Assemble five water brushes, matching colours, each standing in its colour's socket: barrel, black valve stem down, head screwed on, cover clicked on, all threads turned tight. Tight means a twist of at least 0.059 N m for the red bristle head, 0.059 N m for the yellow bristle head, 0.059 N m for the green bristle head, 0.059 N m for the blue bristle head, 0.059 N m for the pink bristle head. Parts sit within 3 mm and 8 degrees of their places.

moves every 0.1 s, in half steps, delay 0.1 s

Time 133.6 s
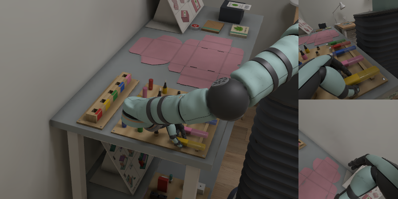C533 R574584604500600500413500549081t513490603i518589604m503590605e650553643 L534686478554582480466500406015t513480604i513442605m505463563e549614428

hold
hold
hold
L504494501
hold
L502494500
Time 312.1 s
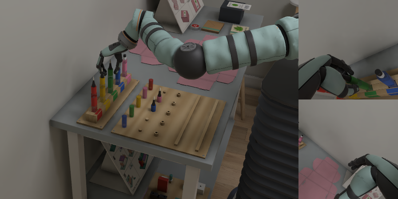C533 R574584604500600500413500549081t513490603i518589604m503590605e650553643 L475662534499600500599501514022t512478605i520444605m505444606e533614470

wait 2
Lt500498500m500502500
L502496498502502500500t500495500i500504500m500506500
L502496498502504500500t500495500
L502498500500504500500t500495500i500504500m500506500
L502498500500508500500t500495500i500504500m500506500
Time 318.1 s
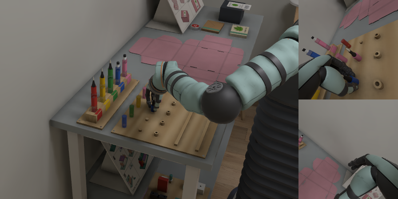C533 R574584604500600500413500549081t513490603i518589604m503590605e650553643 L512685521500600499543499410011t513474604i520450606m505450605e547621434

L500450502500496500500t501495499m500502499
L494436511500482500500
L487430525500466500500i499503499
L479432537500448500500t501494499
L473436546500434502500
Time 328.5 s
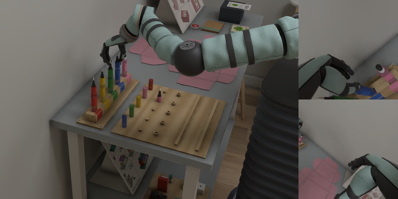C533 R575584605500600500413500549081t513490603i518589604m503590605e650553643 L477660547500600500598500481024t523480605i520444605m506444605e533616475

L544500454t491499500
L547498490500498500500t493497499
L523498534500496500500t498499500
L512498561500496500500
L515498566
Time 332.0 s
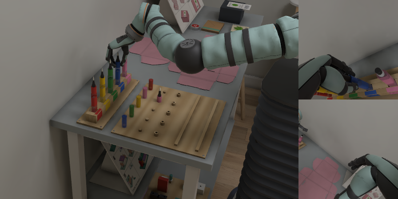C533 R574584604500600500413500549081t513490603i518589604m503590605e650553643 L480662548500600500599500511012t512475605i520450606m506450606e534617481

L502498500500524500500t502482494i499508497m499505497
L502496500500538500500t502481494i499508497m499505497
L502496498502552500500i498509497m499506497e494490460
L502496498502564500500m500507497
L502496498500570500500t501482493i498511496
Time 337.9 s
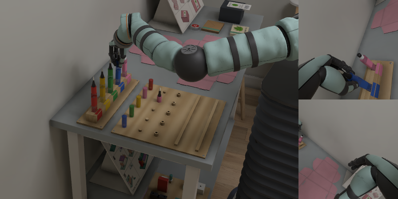C533 R574584604500600500413500549081t513490603i518589604m503590605e650553643 L480662548500600500560500420009t515472604i521446606m505457603e533614467

L502486502t499507500i499494499m500488501
L504460499t499511500i500492499m500480502
L509438496498502500500t498508500i500494499m500482502
L529428490498504500500t499505500m501492501
L553442481500506500500t499502500
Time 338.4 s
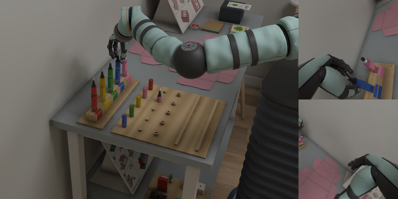C533 R574584604500600500413500549081t513490603i518589604m503590605e650553643 L482653548500600500559500419032t514482604i520438605m505437605e532609464

L582482469500510500500
L601522463500514498500
L604546461500516498500
L599560464500516498500
L588574470500516498500i500501500
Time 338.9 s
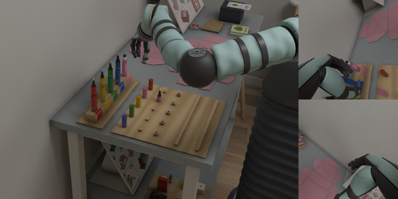C533 R574584604500600500413500549081t513490603i518589604m503590605e650553643 L505655539499600500550500413034t513484604i520437605m506437605e537611446

L571580476500514498500
L542570485
L519550494
L508526498
L504506499500502500500
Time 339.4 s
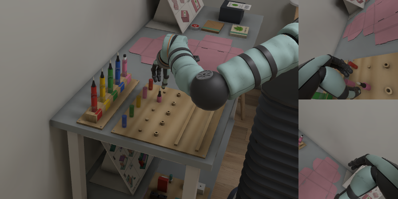C533 R574584604500600500413500549081t513490603i518589604m503590605e650553643 L518673535500600500543500410034t513484604i520438605m506437605e542619442

hold
hold
hold
hold
L500496500
L498498500
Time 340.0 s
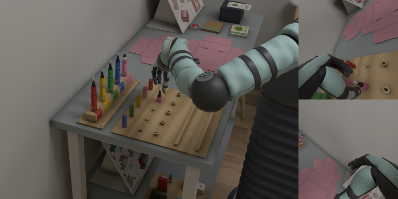C533 R574584604500600500413500549081t513490603i518589604m503590605e650553643 L517673535500600500542500409034t513484604i520438605m506437605e542619442

L500498500
hold
hold
L502514500t500497500i500503500m500503500
L502530498500498500500t500496500i500504500m500504500
L502536498t500496500i500505500m500504500
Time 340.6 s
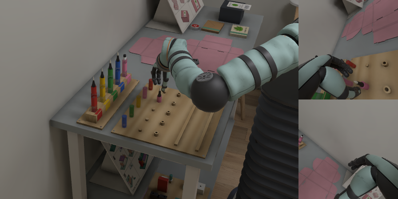C533 R574584604500600500413500549081t513490603i518589604m503590605e650553643 L517676535500600500542500409031t513482604i520440605m506439605e543621443

L502536500t500496500i500504500m500504500
L502534500i500504500m500504500
L502528498t500497500i500505500m500504500
L502514498t499497500i500505500m500504500
Lt499496500i500505500m500504500
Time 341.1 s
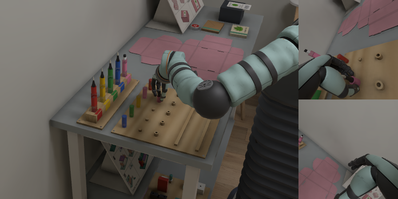C533 R574584604500600500413500549081t513490603i518589604m503590605e650553643 L517685535500600500543500410019t513477604i520447605m506445605e544626444

Lt500496500i500505500m500504500
Lt500496500i500502500m500504500
Lt500501500i500500499m500504500
Lm500505500
Lt500496499i500504499m500500499
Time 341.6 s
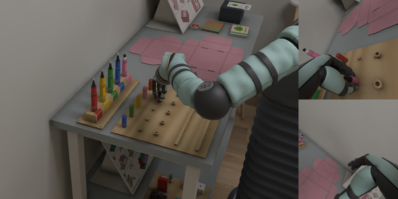C533 R574584604500600500413500549081t513490603i518589604m503590605e650553643 L517685535500600500543500410013t512475605i520449605m506450605e544626444

Lt501492498i499505499m499501498
Lt501494499i499504500m499501499
L502494500
L502474500
L500450502500496500500t500496499
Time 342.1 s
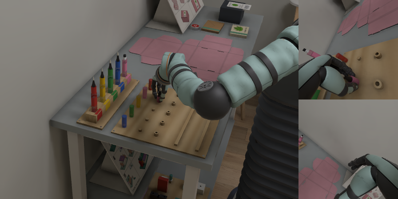C533 R574584604500600500413500549081t513490603i518589604m503590605e650553643 L517685535500600500543500410011t513474604i520450606m505450605e544626444

L494434511500482500500
L489430525500466500500
L479432537500448500500
L473438546500434500500
L470442551500428500500t501495499i499504498
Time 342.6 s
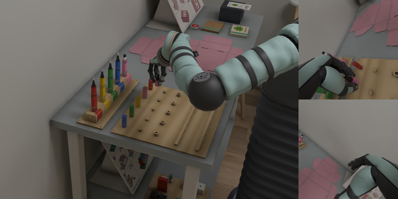C533 R574584604500600500413500549081t513490603i518589604m503590605e650553643 L513668541501600500569499427011t512474604i520450606m505450605e539622452

L466444552500428502500t501494498i499505498m500502499
L459450547498432502500t501493498m500503499
L451458542498436502500
L445468542500438502500
L439474539500442500500
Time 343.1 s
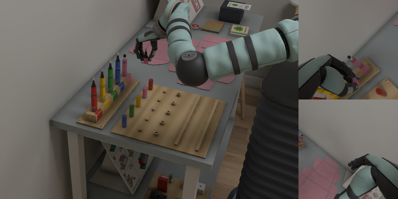C533 R574584604500600500413500549081t513490603i518589604m503590605e650553643 L501655554500600500599500483011t512474604i520451605m505450605e534619479

L441484532500456500500
L450496524500470502500
L458506517500484502500
L467510511500494502500
L483506506500498502500
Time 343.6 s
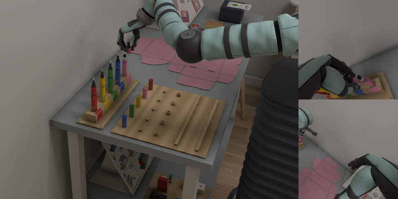C533 R574584605500600500413500549081t513490603i518589604m503590605e650553643 L488653561501600500599499514011t512474604i520451605m505450605e536615493

hold
L502498498
hold
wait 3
L504498497t500493499
hold
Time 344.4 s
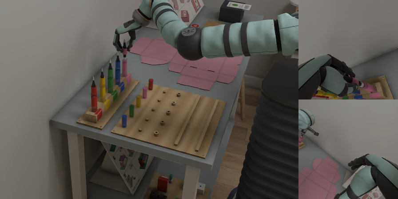C533 R574584604500600500413500549081t513490603i518589604m503590605e650553643 L485654562500600500599500515011t512474604i520451605m505450605e536615495

L502498498
hold
hold
L500498500
L500502500
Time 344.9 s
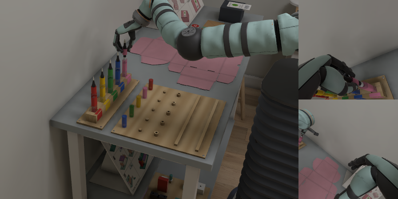C533 R574584604500600500413500549081t513490603i518589604m503590605e650553643 L485655562500600500599500515011t512474605i520451605m505450605e536615496

L500508498
L502514498
L502516498
L502514498
L502506498
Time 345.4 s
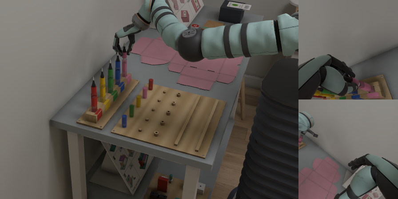C533 R574584604500600500413500549081t513490603i518589604m503590605e650553643 L485659563500600500599500515010t512474605i520452605m505450605e537616496

hold
hold
hold
L501500496500532500500t500491497i499505498e490494471
L501500496500566500500t500488496i499506498m500505498
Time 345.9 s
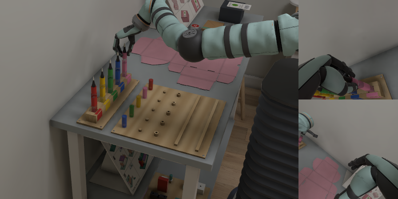C533 R574584605500600500413500549081t513490603i518589604m503590605e650553643 L485659563500600500600500505010t512474605i520452605m505450605e536616493

L503502493500586500500i499507498
L503502493500588500500
L501500496502558500500
hold
hold
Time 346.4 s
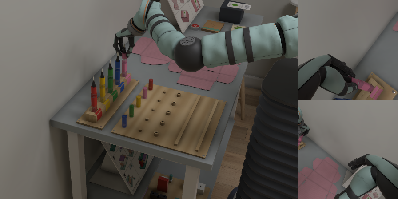C533 R574584604500600500413500549081t513490603i518589604m503590605e650553643 L485659562500600500587500451009t512473604i520453605m505450605e534616481

L502500498
L502498498
hold
hold
L502498498
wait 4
Lt501489497
Lt500495498i499503499m500502499
Lt500501500i500499500m500499500
hold
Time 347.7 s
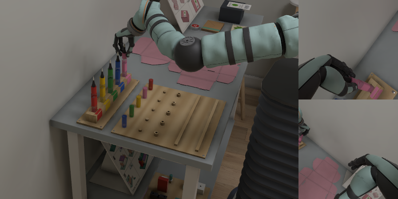C533 R574584604500600500413500549081t513490603i518589604m503590605e650553643 L485659562500600500587500451012t512475604i520451605m505449605e534616481

Lt500501500i500498500m500498500
Lt500502500i500498500m500498500
Lt500503500i500497500m500496500
L502496500t500504500i500496500
Lt500501500i500495500m500497500
Lt501500500
hold
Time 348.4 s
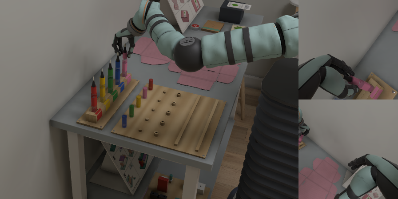C533 R574584604500600500413500549081t513490603i518589604m503590605e650553643 L485659562500600500587500451021t512478604i520446605m505445605e534616481

L496496501i500499500
L487498505500498500500
L477500497
L473500477500498500500
L494498460500496500500t500496499
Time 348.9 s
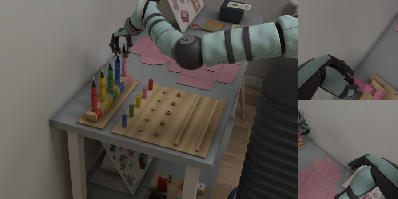C533 R574584604500600500413500549081t513490603i518589604m503590605e650553643 L481659562500600500588500452024t512481605i520444605m505444605e534615482

L533498452500496500500
L547496478500496500500t500499500
L535496523500496500500
L529498553
L535498560500498500500
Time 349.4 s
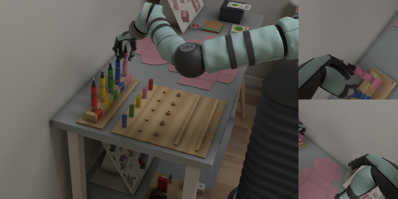C533 R574584604500600500413500549081t513490603i518589604m503590605e650553643 L487659558500600500590500456021t512477604i519443605m505444605e534617479

L515498554500498500500
L471498539500498500500m501504499
L456494505500498500500
L471496469500496500500
L480498451
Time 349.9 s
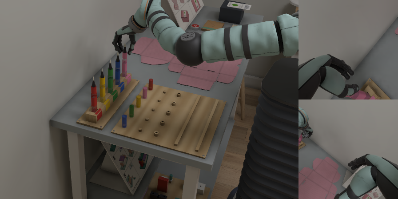C533 R575584605500600500413500549081t513490603i518589604m503590605e650553643 L484659567501600499591499458021t512477604i520444605m505444605e534616487

L476498450500498502500
L494500448500496502500t493499500
L530500449500496500500t491494499e496504442
L545498481t497497499
L534496526500496500500t500499500
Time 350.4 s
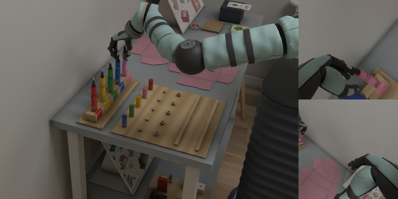C533 R574584604500600500413500549081t513490603i518589604m503590605e650553643 L484660556500600500592500460022t512478605i520444605m505444605e534616477

L527498554
L531498561500498500500t501500500
L509498553500498498500
L466496535500498500500
L455494501500498502500
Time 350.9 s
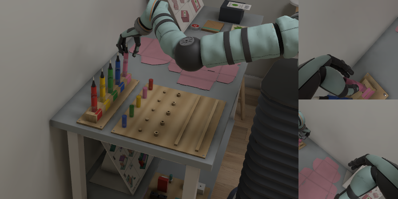C533 R574584605500600500413500549081t513490603i518589604m503590605e650553643 L488660568501600500593499464022t512477604i520444605m505443605e535616490

L475496466502496500500
L484498450502496500500
L478498449
L498498447498496500500t493499500
L535498450t491494499e497504445
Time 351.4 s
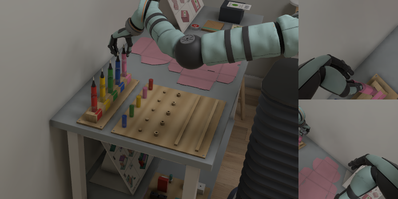C533 R575584605500600500413500549081t513490603i518589604m503590605e650553643 L481660560500600500594500466026t516482605i520444605m505444605e534616481

L546498485500498500500t497497499
L530498529500496500500t500499500
L522498557
L525496564500498500500
L507498556500498500500t501500500
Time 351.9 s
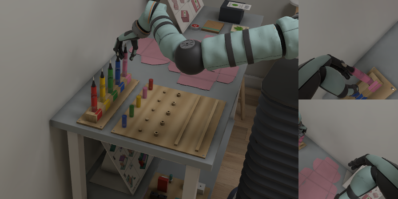C533 R574584604500600500413500549081t513490603i518589604m503590605e650553643 L488660562500600500595500470023t512477605i520441606m505443605e535617486

L466496531500498500500
L454496497500498502500
L474496464502496502500
L485496448
L483498448500498500500
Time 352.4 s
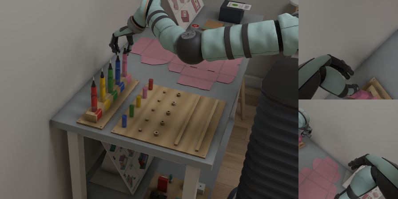C533 R574584605500600500413500549081t513490603i518589604m503590605e650553643 L483660564500600500596500472021t516478605i520444605m505444605e535616487

L502498449498496500500t493499500
L538498454500496500500t490494499e495506446
L546498487500498500500t497497499
L529498531500496500500t500499500
L518496560
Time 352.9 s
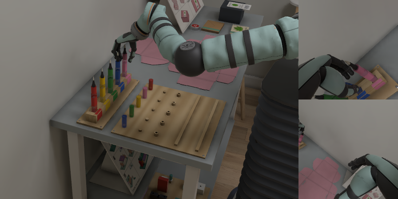C533 R574584604500600500413500549081t513490603i518589604m503590605e650553643 L487660556500600500597500475021t511478604i520444605m505444605e534617478

L521496565500498500500
L500498551500498500500
L460498526500498500500
L454496493500496500500
L480496461
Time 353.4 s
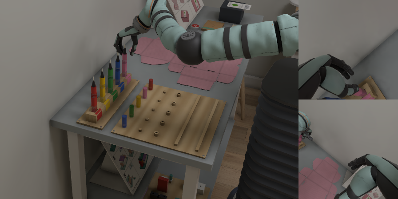C533 R574584605500600500413500549081t513490603i518589604m503590605e650553643 L484661569500600500598500478021t512478605i520444605m505444605e536615493

L491496447500498502500
L487498446500496502500
L504498448500496500500t493499499
L540500457500496500500t492494498e496506450
L547500492t498497499
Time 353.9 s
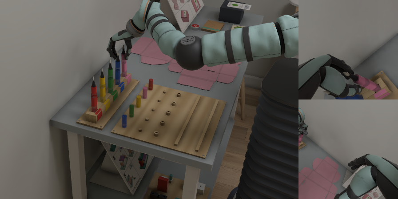C533 R574584605500600500413500549081t513490603i518589604m503590605e650553643 L484660557500600500598500482022t513479605i520444605m505444605e534617480

L527498533500498498500t500499500
L514496558500496498500
L517498566
L498496551500498500500
L460496524500498500500
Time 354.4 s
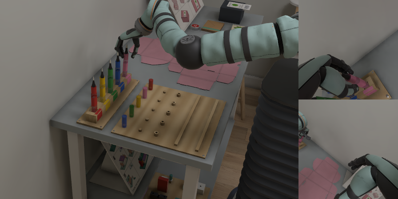C533 R574584604500600500413500549081t513490603i518589604m503590605e650553643 L489661565500600500599500485023t512477604i520443605m505440606e535617490

L453496489500498502500
L480496461500498502500
L495498446502496500500
L491498445502496500500t499501500
L508498447498496500500
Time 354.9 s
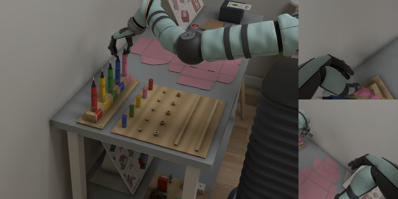C533 R574584605500600500413500549081t513490603i518589604m503590605e650553643 L482661563501600500599500487021t519477604i520444605m505444605e535616490

L543498452498496500500t488500500e496510450
L548498484t487497500
L520498531500498500500t496499500
L508498562498496500500t499499500
L512498567
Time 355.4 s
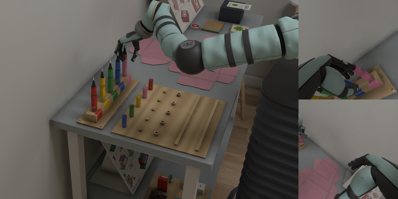C533 R574584603500600500413500549081t513490603i518589604m503590605e650553643 L488661560500600500600500491021t511478605i519445605m505444605e535618488

L495498558502498500500t501500500i501497501
L460498537i503503500
L456496493500494500500i501501500
L485494458502484502500
L511496455502476502500
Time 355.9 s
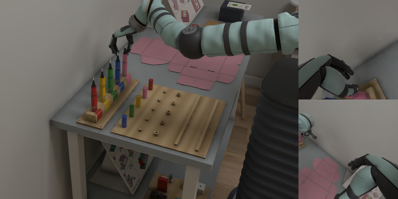C533 R574585606500600499413500549081t513490603i518589604m503590605e650553643 L482661567500600499600500497021t512477605i520443606m505444605e536616495

L523502475502472500500
L521502492500478500500
L510500498498490500500t495500500
Lt498500500
hold
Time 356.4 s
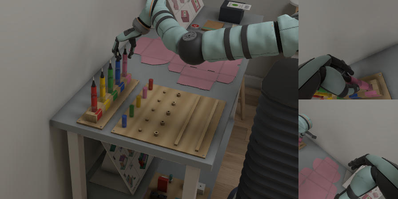C533 R574584604500600500413500549081t513490603i518589604m503590605e650553643 L485662562500600500599500514021t512478605i520444606m505444605e537618495

Lt501500500
hold
L502496498
L491492496
L482488489500502500500
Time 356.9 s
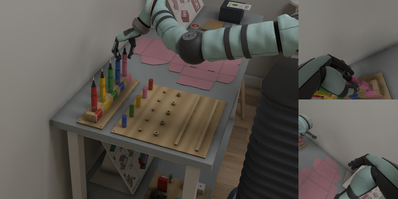C533 R574584604500600500413500549081t513490603i518589604m503590605e650553643 L485661562500600500599500514021t513478605i520444606m505444605e537617496

L486490472e489490478
L500494459500502500500
L534496467500504500500t500496499
L557498490t500498500
L533498524500502500500
